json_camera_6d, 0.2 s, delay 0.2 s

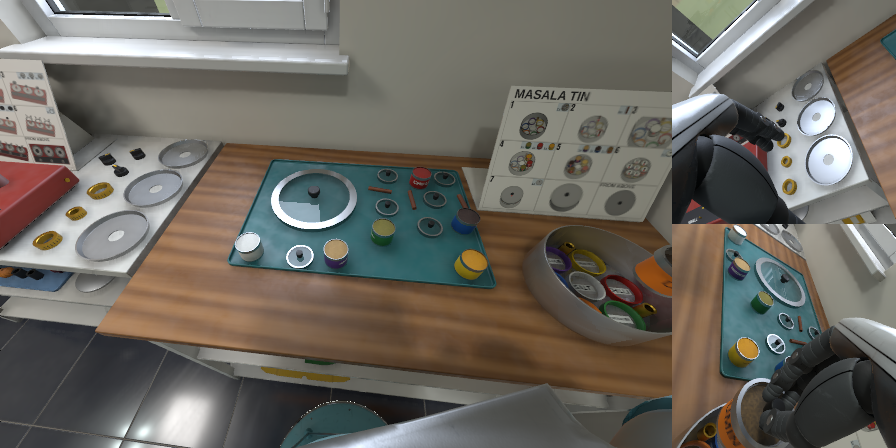R 472 45 309, -4 62 79, -77 -52 36, 6, tips 15 35 124, 23 55 125, 6 57 124. L -465 -38 156, 0 64 77, 20 76 -62, 96, tips 15 12 123, 21 -106 124, 4 -106 125. Base. Head -11 50. Camera 494, 0 -64 -77
{"right": {"position": [0.472, 0.045, 0.309], "rotation": [-0.631, 0.593, -0.500, -0.774, -0.517, 0.365], "gripper": 0.006, "thumb": [0.015, 0.035, 0.124], "index": [0.023, 0.055, 0.125], "middle": [0.006, 0.057, 0.124]}, "left": {"position": [-0.465, -0.038, 0.156], "rotation": [0.980, -0.152, 0.124, 0.197, 0.757, -0.623], "gripper": 0.096, "thumb": [0.015, 0.012, 0.123], "index": [0.021, -0.106, 0.124], "middle": [0.004, -0.106, 0.125]}, "base": [0.000, 0.000, 0.000], "head": [-0.199, 0.881]}

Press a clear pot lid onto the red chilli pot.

{"right": {"position": [0.488, 0.088, 0.366], "rotation": [-0.649, 0.583, -0.488, -0.760, -0.524, 0.384], "gripper": 0.000, "thumb": [0.017, 0.047, 0.120], "index": [0.022, 0.050, 0.123], "middle": [0.005, 0.052, 0.122]}, "left": {"position": [-0.465, -0.038, 0.156], "rotation": [0.980, -0.152, 0.125, 0.197, 0.757, -0.623], "gripper": 0.096, "thumb": [0.015, 0.012, 0.123], "index": [0.021, -0.106, 0.124], "middle": [0.004, -0.106, 0.125]}, "base": [0.000, 0.000, 0.000], "head": [-0.199, 0.881]}
